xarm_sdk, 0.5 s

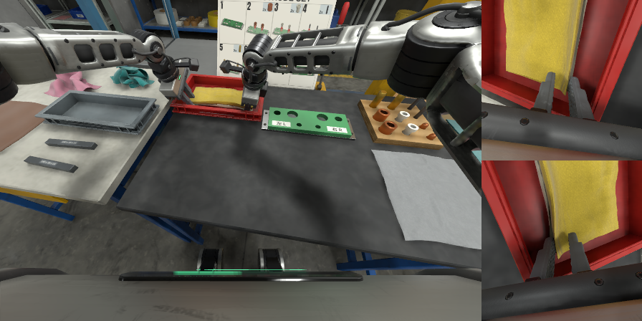R 604 -25 852, 39 8 -92, 91 -15 38, 20. L 637 187 852, 34 -20 -92, -91 15 -38, 20. Base. Head 0 55. Camera 112 0 1205, 57 0 -82, 0 -100 0
right.set_servo_cartesian([603.6, -25.0, 852.1, 157.6, -7.6, 83.6])
right.set_gripper_position(157)
left.set_servo_cartesian([637.4, 187.3, 851.8, -157.7, -7.5, -102.5])
left.set_gripper_position(157)
base.move(0.0, 0.0, 0.0)
head.move(0.0, 54.9)

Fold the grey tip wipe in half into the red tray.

right.set_servo_cartesian([595.6, -24.2, 869.4, 159.1, -7.4, 83.3])
right.set_gripper_position(188)
left.set_servo_cartesian([629.4, 188.0, 868.8, -159.3, -7.4, -102.3])
left.set_gripper_position(188)
base.move(-0.2, 0.0, 0.0)
